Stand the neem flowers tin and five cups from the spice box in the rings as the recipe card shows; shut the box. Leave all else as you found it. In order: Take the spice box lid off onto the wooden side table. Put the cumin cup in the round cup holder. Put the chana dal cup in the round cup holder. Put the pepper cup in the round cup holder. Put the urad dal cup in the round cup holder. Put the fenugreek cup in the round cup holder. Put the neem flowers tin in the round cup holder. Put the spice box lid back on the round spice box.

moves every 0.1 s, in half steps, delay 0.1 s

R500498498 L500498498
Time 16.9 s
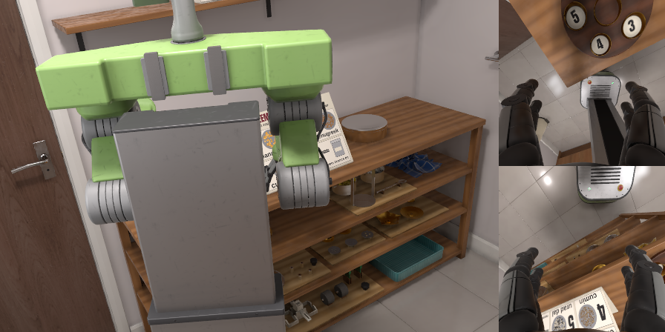C527 R515683575500600500400500499126t518426647i518574647m482574647r482426647e516642501 L412674572500600500600500500126t518574647i518426647m482426647r482574647e417640500

B500499500
B501496501
R500500498 L500500498 B503493502
B505489503
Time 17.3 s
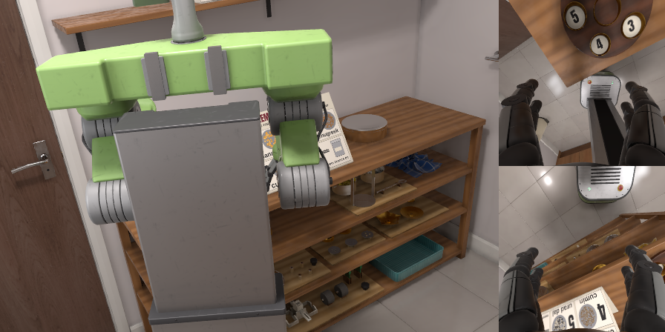C527 R515682575500600500400500499126t518426647i518574647m482574647r482426647e516642501 L412674572500600500600500501126t518574647i518426647m482426647r482574647e417640500

B506485504
B507481505
B508477506
B509474506
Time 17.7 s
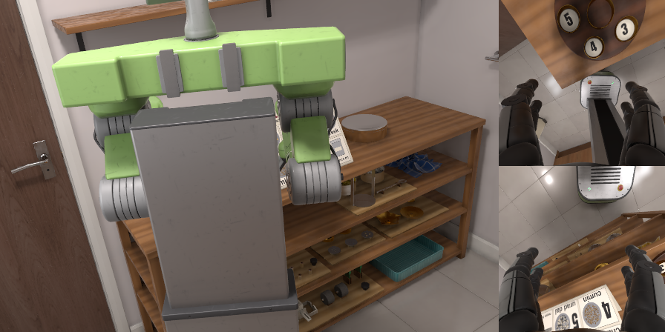C527 R521683579500600500400500498126t518426647i518574647m482574647r482426647e522642505 L418674574500600500600500502126t518574647i518426647m482426647r482574647e423640502

B511471507
B512468508
B514464510
B515461510
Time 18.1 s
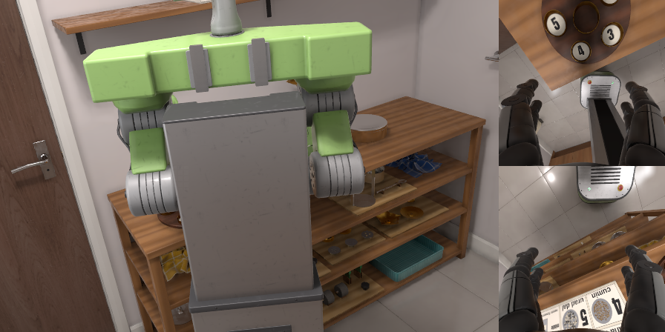C527 R532682585500600500400500496126t518426647i518574647m482574647r482426647e534642510 L429674578500600500600500504126t518574647i518426647m482426647r482574647e435640506

B516457511
B517455512
B518452513
B519449513
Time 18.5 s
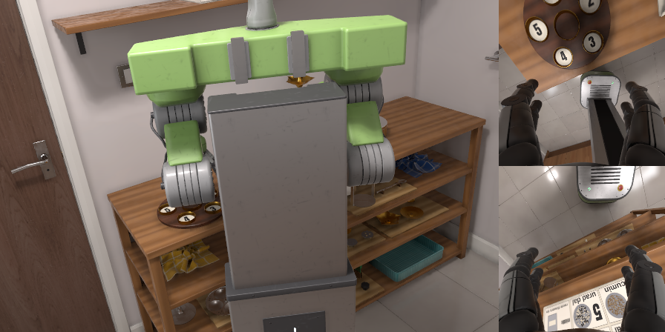C527 R546683594500600500400500492126t518426647i518574647m482574647r482426647e550642520 L444674584500600500600500508126t518574647i518426647m482426647r482574647e451640512

B520446513
B521444514
B522442515
B523440516
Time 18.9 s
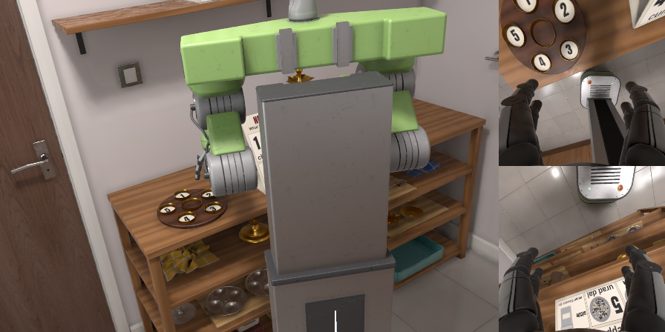C527 R565682607500600500401500488126t518426647i518574647m482574647r482426647e571642532 L462674592500600500599500512126t518574647i518426647m482426647r482574647e473640520

B524438516
B524436516
B525435517
B526434517
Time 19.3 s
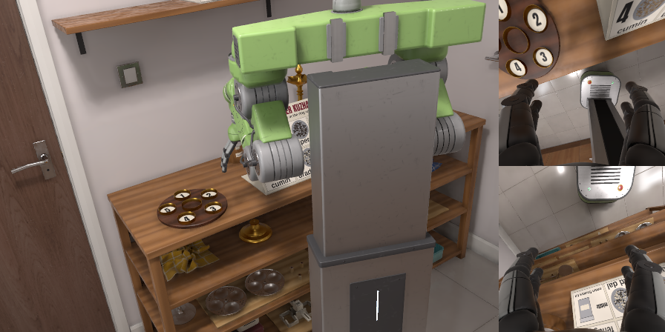C527 R585683622500600500401500483126t518426647i518574647m482574647r482426647e595642548 L484674602500600500599500517126t518574647i518426647m482426647r482574647e497640531

B526432518
B526431518
B527430518
B528429518
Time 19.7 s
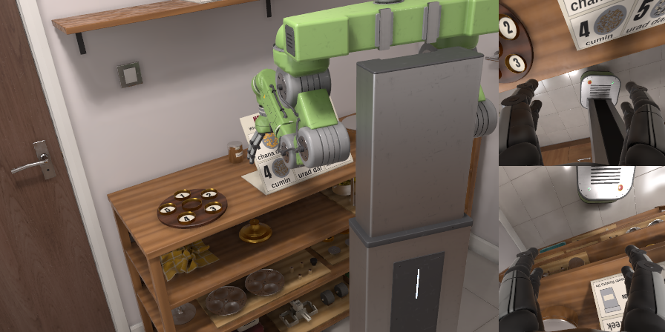C527 R606683640500600500402500478126t518426647i518574647m482574647r482426647e620642566 L506674615500600500598500522126t518574647i518426647m482426647r482574647e523640544

B527429518
B527429518
B527429518
B527430519
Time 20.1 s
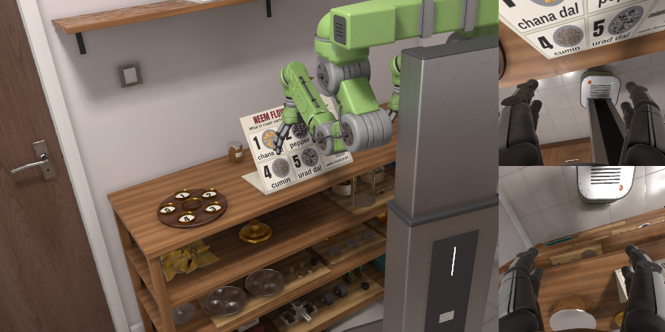C527 R627683660500600500404500473126t518426647i518574647m482574647r482426647e645642587 L529674629500600500596500527126t518574647i518426647m482426647r482574647e549640559

B527430519
B527430518
B527430517
B526431517
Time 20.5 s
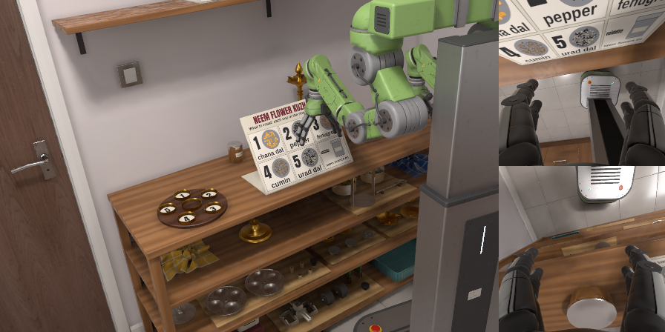C527 R647683681500600500405500467126t518426647i518574647m482574647r482426647e668642608 L550674644500600500595500532126t518574647i518426647m482426647r482574647e575640576

B526433518
B525434517
B525436517
B524438516
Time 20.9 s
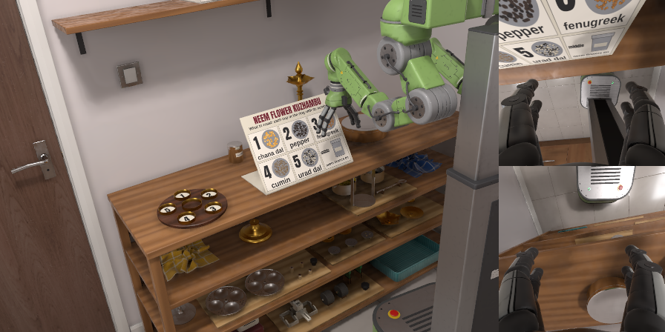C527 R665683701500600500407500463126t518426647i518574647m482574647r482426647e690642630 L570674660500600500593500537126t518574647i518426647m482426647r482574647e598640593

B523440516
B522441515
B522443515
B521446514
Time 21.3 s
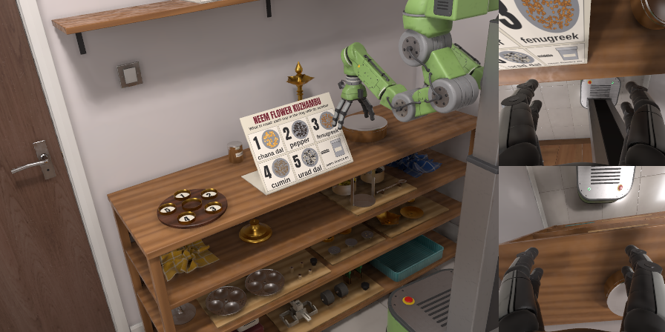C527 R679683721500600500409500458126t518426647i518574647m482574647r482426647e709642651 L587674675500600500591500542126t518574647i518426647m482426647r482574647e619640610

B519448513
B518451512
B517454512
B517457511
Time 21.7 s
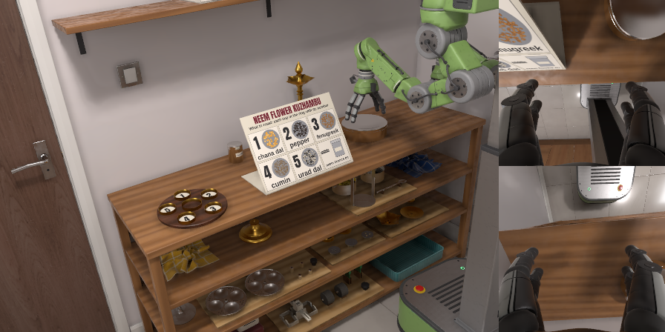C527 R692683738500600500411500455126t518426647i518574647m482574647r482426647e724642670 L601674689500600500589500545126t518574647i518426647m482426647r482574647e635640625

B515460510
B514463510
B513466509
B511470508
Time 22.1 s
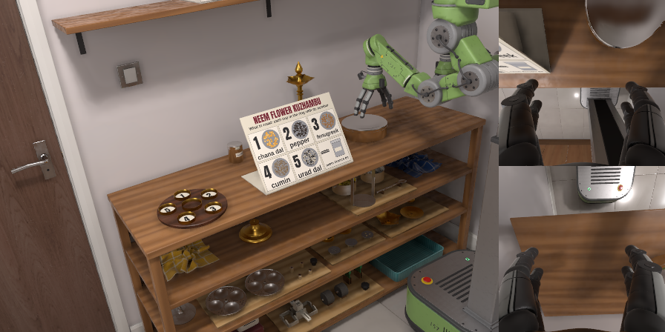C527 R700683751500600500412500452126t518426647i518574647m482574647r482426647e735642685 L611674699500600500588500548126t518574647i518426647m482426647r482574647e648640637

B510473507
B509477506
B507480505
B506484504
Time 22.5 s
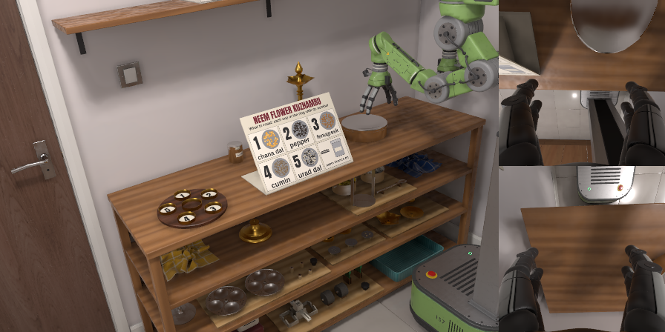C527 R706683760500600500413500450126t518426647i518574647m482574647r482426647e742642695 L618674706500600500587500550126t518574647i518426647m482426647r482574647e656640645

B505487503
B503491502
B501495501
hold
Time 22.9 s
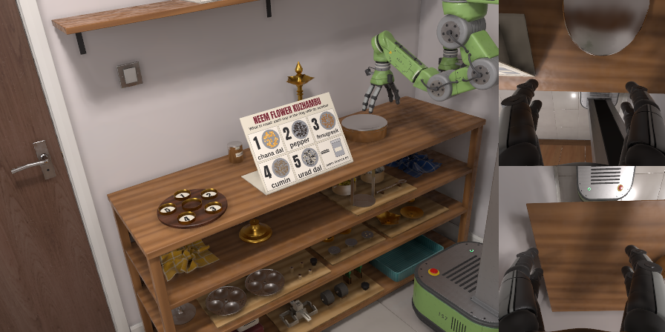C527 R708683764500600500414500449126t518426647i518574647m482574647r482426647e745642700 L620674710500600500586500550126t518574647i518426647m482426647r482574647e660640649

hold
hold
hold
hold
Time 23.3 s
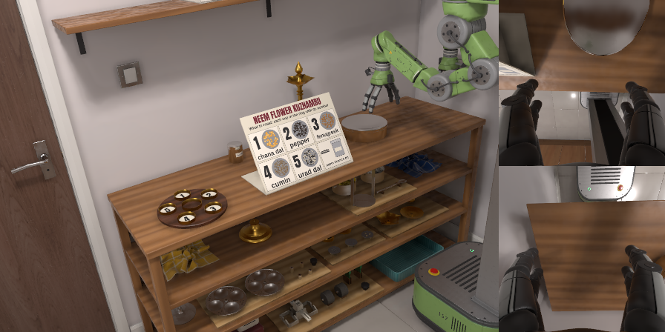C527 R708682764500600500414500449126t518426647i518574647m482574647r482426647e746642700 L620674709500600500586500550126t518574647i518426647m482426647r482574647e661640649

hold
hold
hold
hold
R487500499500492500500t500504500i500496500m500496500r500504500 L496506501500508500500t500495500i500505500m500505500r500495500
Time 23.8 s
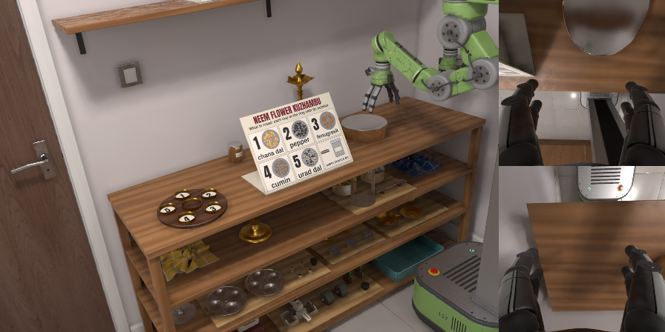C527 R708683764500600500414500449126t518426647i518574647m482574647r482426647e746642700 L620674709500600500586500550126t518574647i518426647m482426647r482574647e661640649

R473504499500482500500t500510500i500490500m500490500r500510500e488510513 L490514504500518500500t500490500i500510500m500510500r500490500e496504504
R459506499500472500500t500512500i500489500m500489500r500511500 L485522510500528500500t500488500i500512500m500512500r500488500
R450506500500464500500t500510500i500489500m500489500r500511500 L482528513500534500500t500490500i500510500m500510500r500490500
R445506500500462500500t500502501i500497501m500497501r500503501 L479530513500536500500t500499501i500503501m500503501r500497501
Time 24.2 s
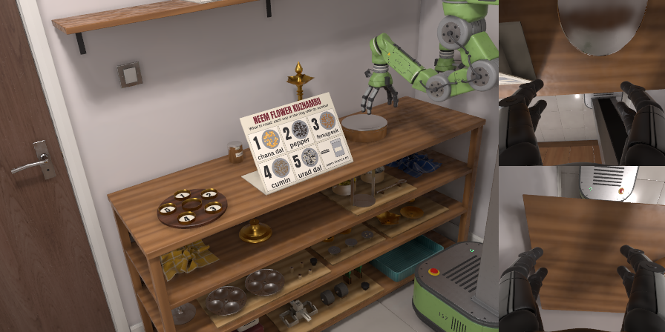C527 R703683764500600500421500439113t518436647i518564647m482564647r482436647e743644703 L618677711500600500592500539112t518564647i518436647m482436647r482564647e659641651

R441508498500462503500t500508502i500484502m500484502r500516502 L478532512501536501500t500492502i500517502m500517502r500483502e489518514
R441508498501462501500t500497499i500498499m500498499r500502499e486502512 L476532513501538501500t500502499i500502499m500502499r500498499e488512513
R441508498501462501500t500500498e487496507 L475530515501538501500t500500499e485512516
R439506500499464501500t500500499i500500499m500500499r500501499 L473528516501536501500t500500499i500500499m500500499r500500499
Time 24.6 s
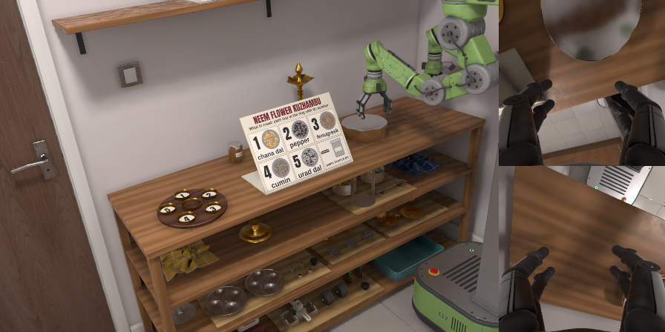C527 R690686764501600500441500419094t518442648i518552648m482552648r482448648e738643707 L613685714500600500599500513093t518557648i518448648m482448648r482552648e656645655

R439506500499464501500i500503499m500503499r500497499 L473526516501536501500t500498500i500497500m500497500r500503500
R439508500501462501500t500501500 L471524519500538500500i500498500m500498500r500502500
R441508498501462501500 L469522520500538500500
R441508498500462503500 L469512520501536501500
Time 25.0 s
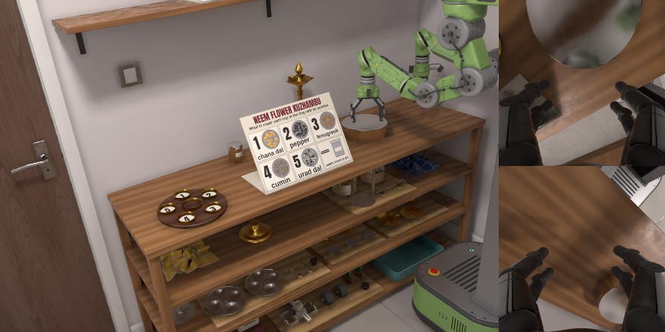C527 R676687764501600500466500406098t518442647i518557647m482557647r482444647e730641712 L607691718500600500599500484099t518558647i518443647m482443647r482557647e652649659

R441508498500462503500 L469502520501536501500
R442506500501462501500 L468492522501538501500
R442506500501462501500 L466488520501538501500
R441508501500464503500 L465490522501536501500
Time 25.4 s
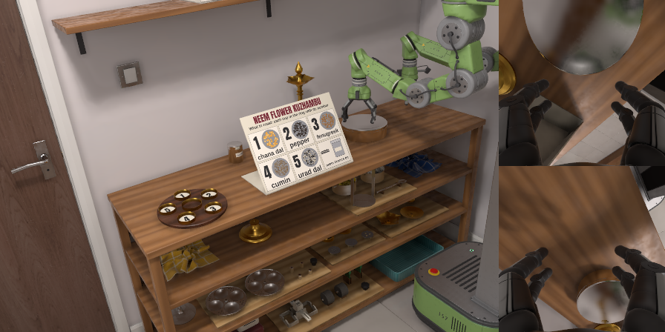C527 R663689764501600500494500400100t518442647i518558646m482558646r482442646e721640716 L600692723500600500591500458100t518558647i518442647m482442647r482558647e647650665

R441508501500464503500 L466494523500536500500
R442508500500462503500 L466498523500536500500
R442508500500462503500 L466502523501536501500
R448506500501462501500 L469506520501538501500
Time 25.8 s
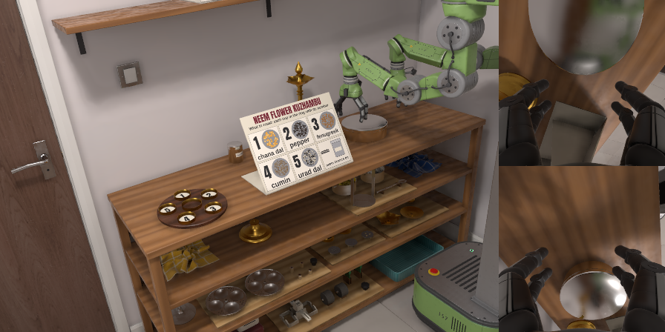C527 R650692764501600499522499402100t518442647i518558646m482558646r482442646e712637720 L592691728501600499576499434100t518558647i518442647m482442647r482558647e640648672

R456504499501464501500 L475506515501536501500
R469504498500470503500 L483504512501530501500
R482502499500478503500 L490502507501522501500
R493500499500488503500 L497500503500512500500
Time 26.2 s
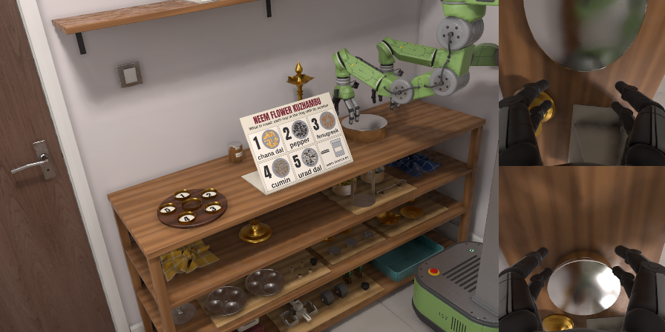C527 R639693764501600499547499412100t518442647i518558646m482558646r482442646e704633722 L585693732500600500556500417100t518558647i518442647m482442647r482558647e635648676

R500498500501496501500
hold
hold
hold
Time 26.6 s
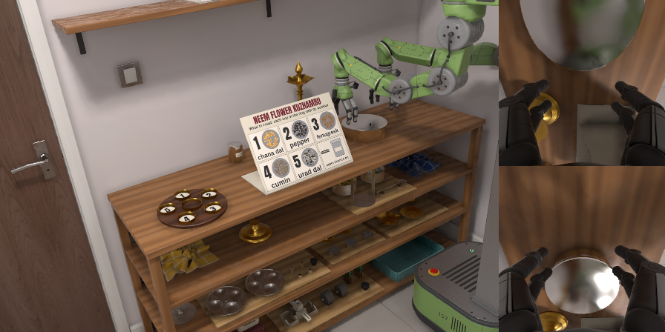C527 R638693765500600500552500414100t518442647i518558646m482558646r482442646e703633723 L585693733501600500551499414100t518558647i518442647m482442647r482558647e635648676

hold
R504498499 L504498499
R507498498 L506496500
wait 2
L503498497
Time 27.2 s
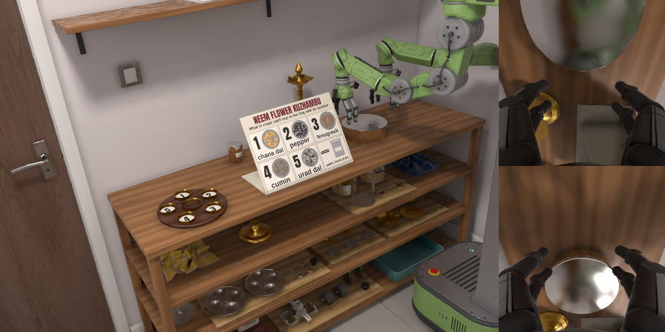C527 R638693764500600500552500414100t518442647i518558646m482558646r482442646e703633722 L585693733501600500551500414100t518558647i518442647m482442647r482558647e635648676

hold
R503508500497500500500 L503510500503500503500
R503528500496500499500 L503528500506500506500
R503548503493500496500 L506546500509500505500
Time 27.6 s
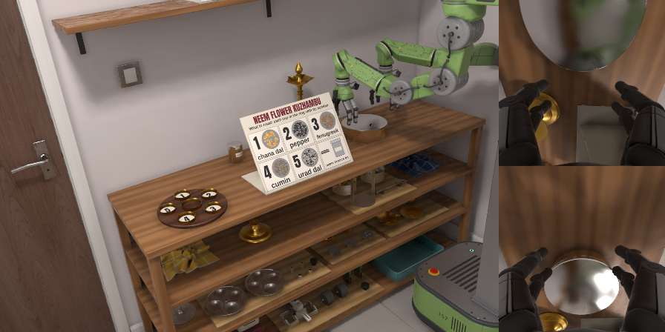C527 R638695765500600499552499414100t518442647i518558646m482558646r482442646e703633723 L585695733499600501551501414100t518558647i518442647m482442647r482558647e635649676

R503560503491500495500 L506560500509500505500
R504560504490500496500 L504564501510500507500
R504558504490500496500 L504558501510500507500
R503546503493500496500 L504546499509500505500
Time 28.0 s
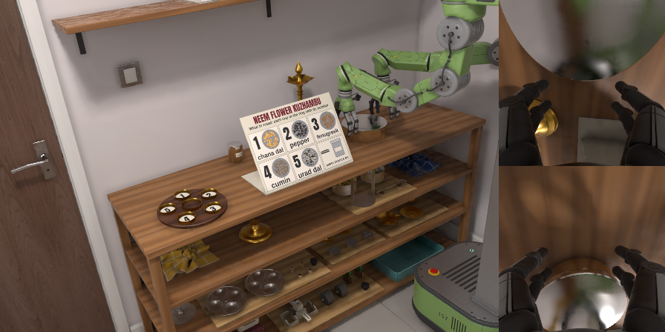C527 R639708765505600492551490415100t518442647i518558646m482558646r482442646e700635727 L585708733495600507551509415100t518558647i518442647m482442647r482558647e639656672

R503532500 L504532499507500504500
R499518496499502501500 L507518501
R491506492 L516506507503500503500
R486498489500500500500 L521500509
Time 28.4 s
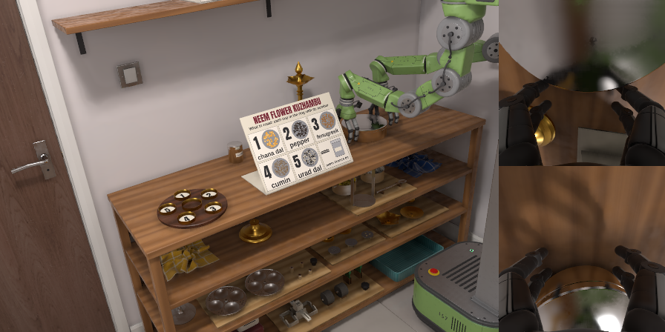C527 R638714765507599488551487415100t518442647i518558646m482558646r482442646e696635729 L586714734493599511551513415100t518558647i518442647m482442647r482558647e641660669

R484498488 L521498509
R487496490 L517498508
R491496492497500500500 L514496508503500500500
R491494495496500499500m500498501 L514494505506502503500
